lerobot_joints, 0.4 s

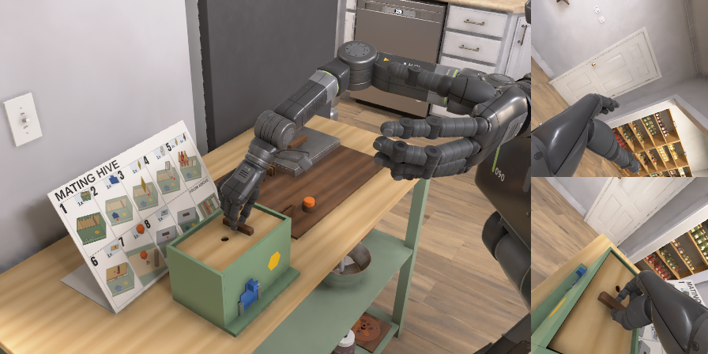R joints 97 37 -108 83 87 -36 2, 602 -140 164, 15 -5 -99, 71 70 7, 3, tips 15 34 124, 16 59 126, 7 45 62, -10 42 56, -22 41 51. L joints 6 125 27 118 -130 56 4, 468 350 668, 93 -32 15, -34 -92 16, 96, tips 15 12 123, 21 -106 124, 4 -106 125, -13 -107 122, -28 -104 102. Torso joints 369. Camera 655 825 889, -10 -84 -53, -99 12 0
{"right_j1.pos": 97.0, "right_j2.pos": 37.4, "right_j3.pos": -107.9, "right_j4.pos": 83.0, "right_j5.pos": 87.5, "right_j6.pos": -35.8, "right_j7.pos": 2.3, "right_grip.pos": 3, "right_thumb_x.pos": 14.6, "right_thumb_y.pos": 34.1, "right_thumb_z.pos": 124.1, "right_index_x.pos": 15.7, "right_index_y.pos": 59.4, "right_index_z.pos": 125.7, "right_middle_x.pos": 6.8, "right_middle_y.pos": 45.1, "right_middle_z.pos": 62.5, "right_ring_x.pos": -9.7, "right_ring_y.pos": 42.4, "right_ring_z.pos": 55.8, "right_little_x.pos": -22.0, "right_little_y.pos": 41.3, "right_little_z.pos": 51.1, "left_j1.pos": 6.0, "left_j2.pos": 124.8, "left_j3.pos": 27.1, "left_j4.pos": 118.3, "left_j5.pos": -130.0, "left_j6.pos": 56.3, "left_j7.pos": 4.4, "left_grip.pos": 100, "left_thumb_x.pos": 15.0, "left_thumb_y.pos": 12.0, "left_thumb_z.pos": 123.1, "left_index_x.pos": 21.1, "left_index_y.pos": -105.6, "left_index_z.pos": 124.2, "left_middle_x.pos": 3.9, "left_middle_y.pos": -106.2, "left_middle_z.pos": 125.3, "left_ring_x.pos": -12.6, "left_ring_y.pos": -106.9, "left_ring_z.pos": 121.5, "left_little_x.pos": -28.1, "left_little_y.pos": -104.4, "left_little_z.pos": 102.2, "t1.pos": 368.8}

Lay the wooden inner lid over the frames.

{"right_j1.pos": 96.7, "right_j2.pos": 36.9, "right_j3.pos": -108.7, "right_j4.pos": 83.3, "right_j5.pos": 84.8, "right_j6.pos": -35.3, "right_j7.pos": 4.1, "right_grip.pos": 0, "right_thumb_x.pos": 16.5, "right_thumb_y.pos": 50.9, "right_thumb_z.pos": 118.6, "right_index_x.pos": 18.3, "right_index_y.pos": 41.6, "right_index_z.pos": 118.9, "right_middle_x.pos": 6.8, "right_middle_y.pos": 45.1, "right_middle_z.pos": 62.3, "right_ring_x.pos": -9.9, "right_ring_y.pos": 41.9, "right_ring_z.pos": 56.3, "right_little_x.pos": -21.5, "right_little_y.pos": 40.9, "right_little_z.pos": 51.4, "left_j1.pos": 6.0, "left_j2.pos": 124.8, "left_j3.pos": 27.1, "left_j4.pos": 118.4, "left_j5.pos": -130.0, "left_j6.pos": 56.3, "left_j7.pos": 4.4, "left_grip.pos": 100, "left_thumb_x.pos": 15.0, "left_thumb_y.pos": 11.9, "left_thumb_z.pos": 123.1, "left_index_x.pos": 21.1, "left_index_y.pos": -105.6, "left_index_z.pos": 124.2, "left_middle_x.pos": 3.9, "left_middle_y.pos": -106.2, "left_middle_z.pos": 125.3, "left_ring_x.pos": -12.6, "left_ring_y.pos": -106.9, "left_ring_z.pos": 121.5, "left_little_x.pos": -28.1, "left_little_y.pos": -104.4, "left_little_z.pos": 102.2, "t1.pos": 368.8}
